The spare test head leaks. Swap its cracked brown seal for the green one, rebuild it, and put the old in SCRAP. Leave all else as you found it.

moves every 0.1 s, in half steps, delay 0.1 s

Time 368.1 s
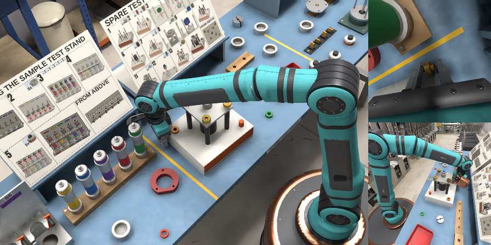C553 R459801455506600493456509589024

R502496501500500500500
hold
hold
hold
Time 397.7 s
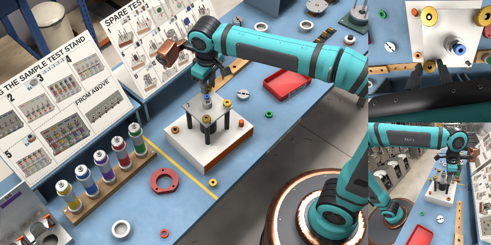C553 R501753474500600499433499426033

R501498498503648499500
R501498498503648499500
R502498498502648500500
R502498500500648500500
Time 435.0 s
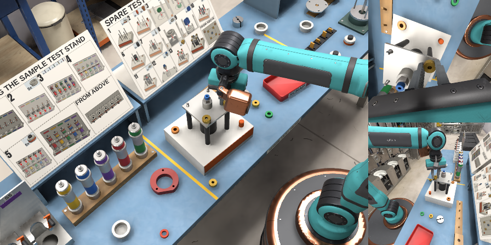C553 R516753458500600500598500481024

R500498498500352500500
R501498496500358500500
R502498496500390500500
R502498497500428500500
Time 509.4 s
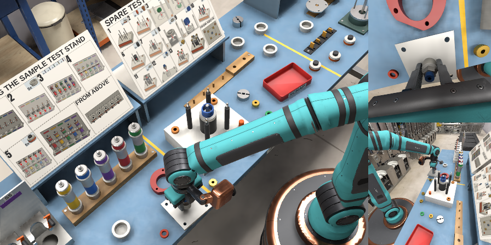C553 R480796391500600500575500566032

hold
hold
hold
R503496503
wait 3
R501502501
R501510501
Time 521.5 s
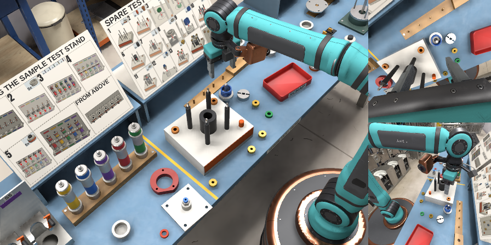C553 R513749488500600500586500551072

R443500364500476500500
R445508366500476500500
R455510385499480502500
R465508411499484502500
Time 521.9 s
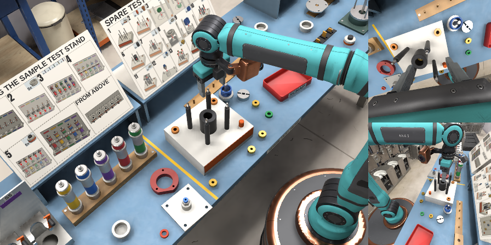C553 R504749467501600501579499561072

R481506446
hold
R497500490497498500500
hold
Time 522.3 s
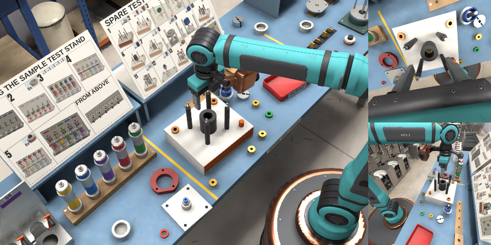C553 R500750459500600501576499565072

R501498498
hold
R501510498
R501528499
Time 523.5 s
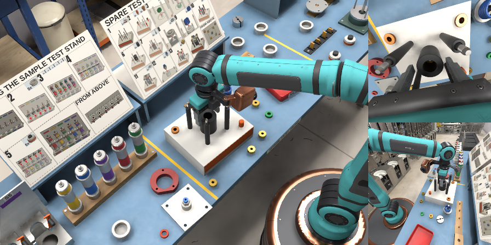C553 R500772458500600500575500566072

hold
hold
R501498499500500500460
R501498499500500500460
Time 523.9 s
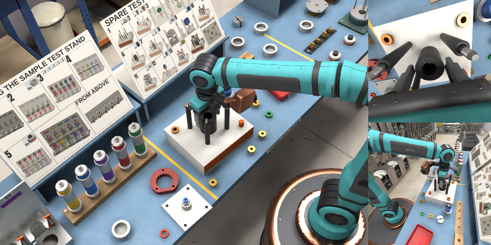C553 R500774458500600500575500566070

R501498499500500500460
R501498499500500500490
R501498499500500500490
R501498499500500500490
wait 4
R501478499
R501456499
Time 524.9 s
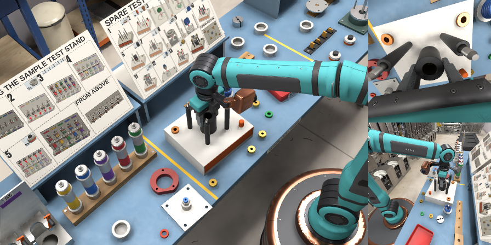C553 R500774458500600500575500566058

R501428499
R503406500
R501384501
R503368503
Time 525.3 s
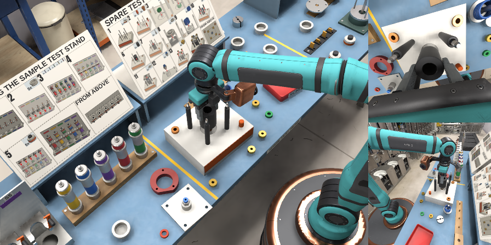C553 R500763458500600500575500566058

R512360508501506501500
R525366517501514501500
R546396536500530500500
R566434555500544500500
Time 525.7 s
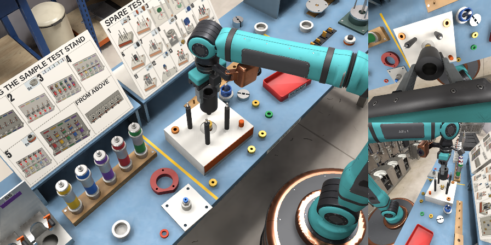C553 R502742460500600500578500562058

R585482570500556500500
R595520577500562500500
R595554576500566500500
R590576572501566498500
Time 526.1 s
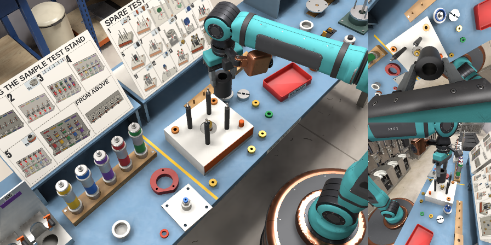C553 R515739471500600500593500536058

R581594564503564499500
R572606555502560499500
R560618544502556500500
R546626535500552500500
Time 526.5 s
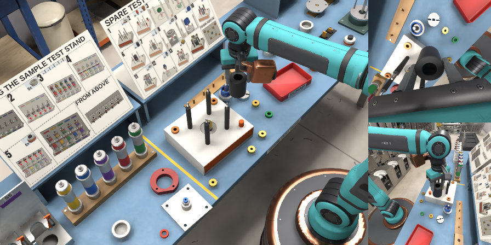C553 R528755481500600500600500502058

R531632521500548500500
R519630512500542500500
R511610504500532500500
R506584501500524500500
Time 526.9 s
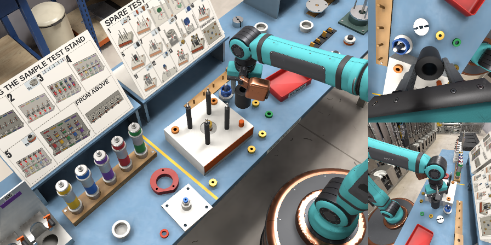C553 R532776485500600500597500475058

R504548499
R501522497
hold
hold
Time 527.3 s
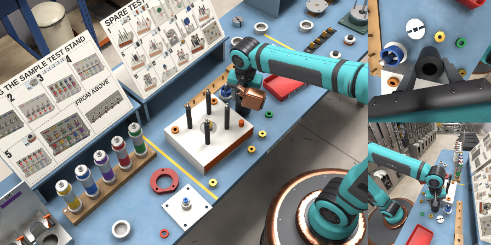C553 R533785485500600500595500468058

hold
R502504499
R502512499
R502518499
R502518499
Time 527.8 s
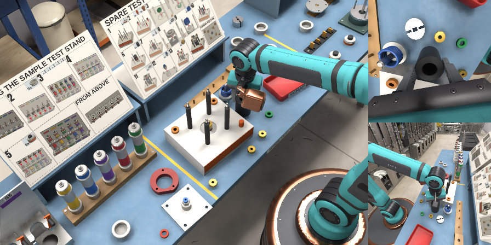C553 R533786485500600500595500468058

hold
R502504499
hold
hold
R499500498500500500514
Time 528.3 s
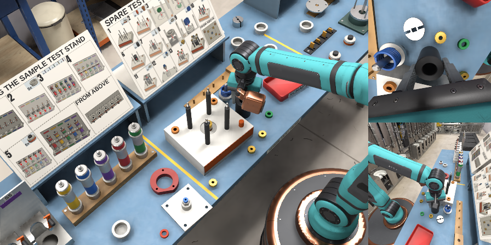C553 R533789485500600500595500468058

hold
hold
hold
R502498499
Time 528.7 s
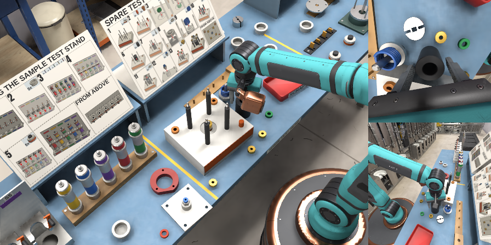C553 R533789485500600500595500468072

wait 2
R502478499
R502458499
R502426499
R501404497
R499384496500502500500
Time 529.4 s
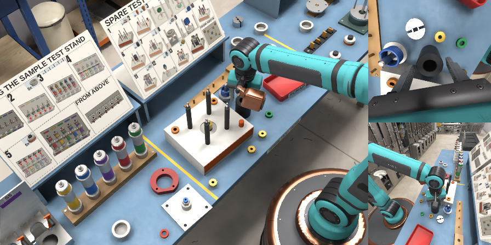C553 R533784485500600500595500468072

R496372493500504500468
R482370483500510500500
R466376469500516500500
R442398450500526500500
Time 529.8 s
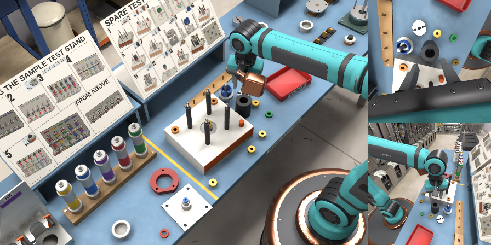C553 R532765485500600500594500466040

R424422435500536500500
R410452421500542500500
R400476414500546500500
R398492412501546502500
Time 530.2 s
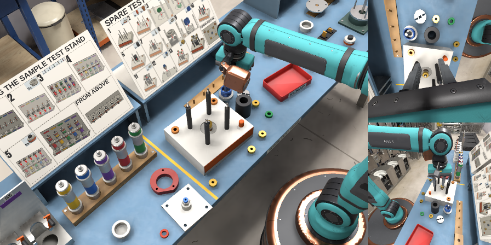C553 R521750476501600500587500450040

R399500415500546503500
R416500427500540503500
R437500444499530501500
R462500465499518501500
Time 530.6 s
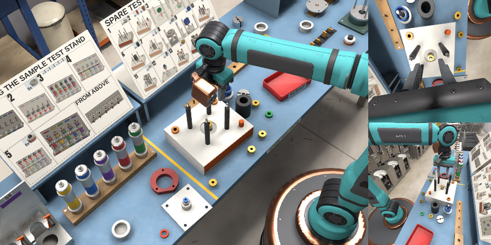C553 R505750463501600501572500430040

hold
hold
hold
hold
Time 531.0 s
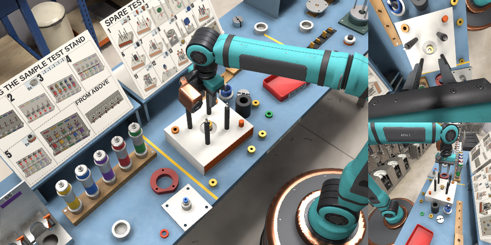C553 R500750458500600500566500425040

R501520498
R501544498
R501572498
R503592500
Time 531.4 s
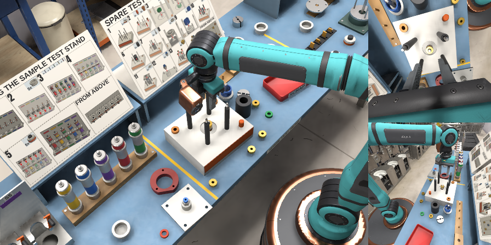C553 R500754458500600500566500425040

R503604500
R503608500
R501602498
R503594500
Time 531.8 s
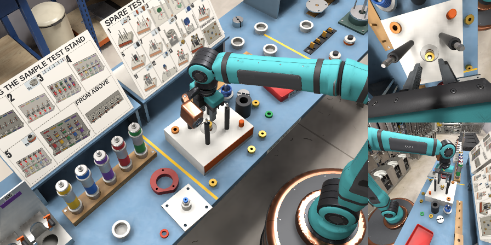C553 R500771458500600500566500425040

R503574500
R503554500
R501530498
hold
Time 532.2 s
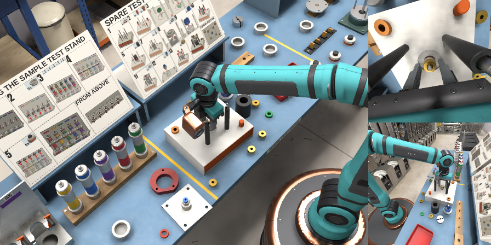C553 R500783459500600500566500425040

hold
R503498500500500500460
R503498500
hold
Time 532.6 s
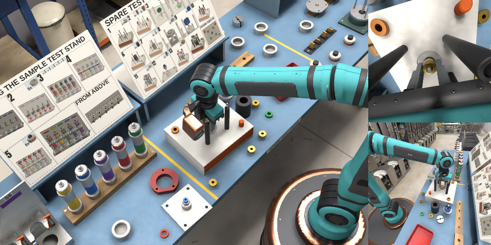C553 R500784458500600500566500425027

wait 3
R501478498
R501458498
R503428497
R505408494500496500500
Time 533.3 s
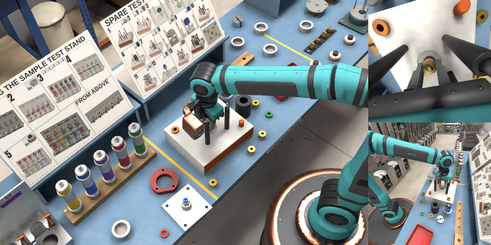C553 R500782458500600500566500425027

R514390480500484500500
R527384463500470500500
R543396437500452500500
R556414415500436500500
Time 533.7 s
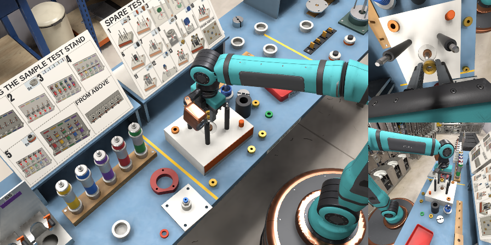C553 R502766456500600500571500429027

R567440398500422500500
R573466390499410498500
R571504392499400498500
R566542402499396498500
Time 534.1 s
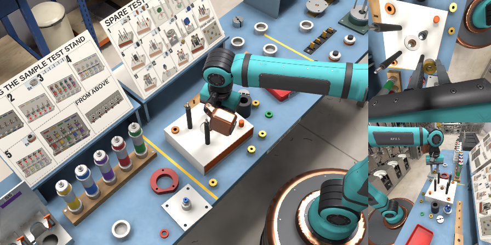C553 R511755441499600501593501462027

R549582425498400499500
R533610451498410498500
R518628474498422498500
R510636487500432500500
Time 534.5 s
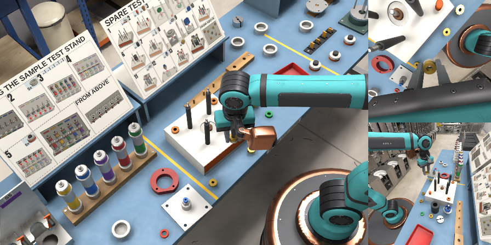C553 R520765428500600500598500517027

R505636495500438500500
R503632499500442500500
R503610499500452500500
R503584499500462500500
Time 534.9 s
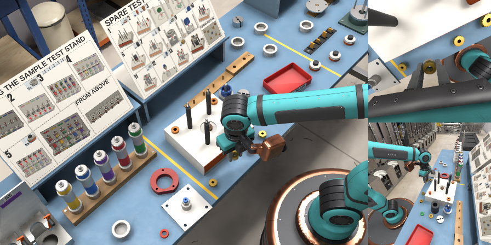C553 R521787427500600500585500552027

R503548500
R503522500
R503506500500496500500
hold
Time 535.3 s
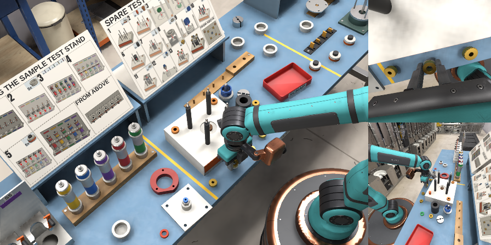C553 R521798427500600500576500565027

hold
hold
R501504499
R501512499
R501518499
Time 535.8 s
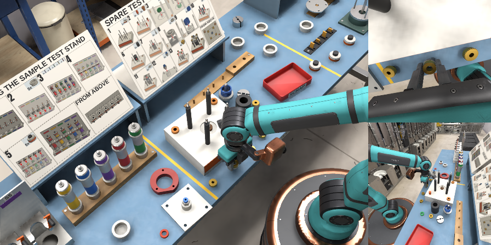C553 R521798427500600500575500566027

R500520500
hold
R503506500
hold
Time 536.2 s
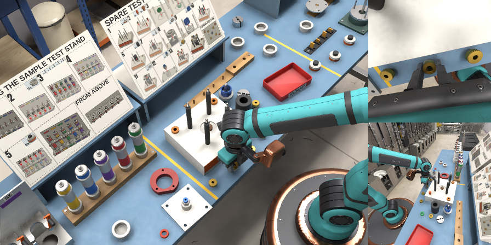C553 R521801427500600500575500566027

hold
hold
R501500499500500500514
R501500499500500500513
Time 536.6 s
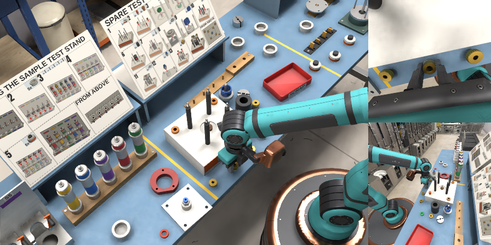C553 R521802427500600500575500566029

hold
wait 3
R501478501
R501456501
R501422499
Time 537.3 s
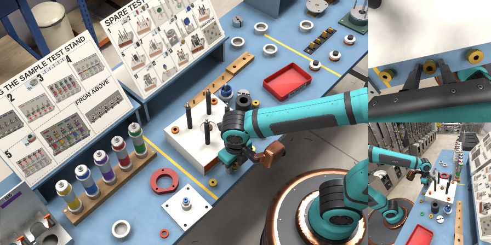C553 R521801427500600500575500566040

R501396499500500500503
R501376499
R501368499500500500495
R501364499
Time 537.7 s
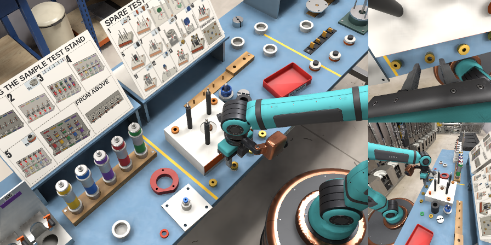C553 R521787427500600500575500566043

R501364501
R496364510
R487370523
R470388546
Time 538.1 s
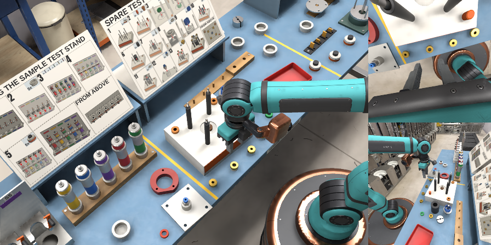C553 R521765427500600500575500566038

R454412569
R440444591
R434472605
R431492610
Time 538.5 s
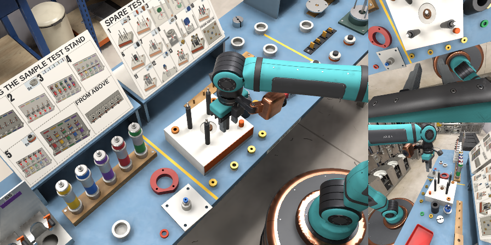C553 R515750436500600499575501566038

R434502608
R444506590
R457506570
R475504543
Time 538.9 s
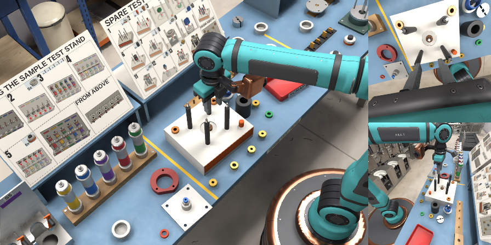C553 R504749453500600499575501566038

hold
hold
hold
hold
